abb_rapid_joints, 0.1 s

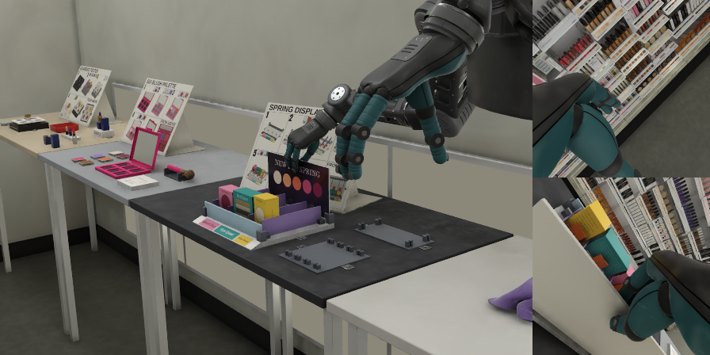R joints -33 32 73 72 82 -67 -100, 140 -823 144, 16 -41 -90, 97 25 6, 0, tips 15 38 124, 23 52 125, 6 53 124, -10 43 56. L joints 32 61 -11 132 58 -98 42, 460 302 433, 0 0 -100, -100 0 0, 96, tips 15 12 123, 21 -106 124, 4 -106 125, -12 -107 122. Torso joints 531. Base. Camera 841 990 617, -31 -92 -25, -94 33 -4
T_ROB_R: MoveAbsJ [-33.5,32.2,72.8,71.8,82.0,-66.5,-100.4], vmax, fine, tool0;
T_ROB_R: g_MoveTo 0.0;
T_ROB_R: Set_thumb [14.9,38.3,123.7];
T_ROB_R: Set_index [23.4,52.1,125.0];
T_ROB_R: Set_middle [6.2,52.8,124.0];
T_ROB_R: Set_ring [-9.9,42.8,55.8];
T_ROB_L: MoveAbsJ [32.5,61.4,-11.4,132.1,58.2,-97.7,41.7], vmax, fine, tool0;
T_ROB_L: g_MoveTo 96.0;
T_ROB_L: Set_thumb [15.1,12.0,123.1];
T_ROB_L: Set_index [21.1,-105.7,124.2];
T_ROB_L: Set_middle [4.0,-106.2,125.3];
T_ROB_L: Set_ring [-12.5,-106.9,121.5];
Set_torso [530.9];
Set_base [0.0,0.0,0.0];

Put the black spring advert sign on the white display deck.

T_ROB_R: MoveAbsJ [-33.1,32.6,72.0,70.7,81.3,-65.8,-101.0], vmax, fine, tool0;
T_ROB_R: Set_thumb [16.3,51.0,119.2];
T_ROB_R: Set_index [21.9,45.8,122.5];
T_ROB_R: Set_middle [5.7,47.5,121.7];
T_ROB_R: Set_ring [-9.9,42.8,55.7];
T_ROB_L: MoveAbsJ [32.6,61.4,-11.4,132.1,58.2,-97.8,41.7], vmax, fine, tool0;
Set_base [0.0,-0.1,0.0];
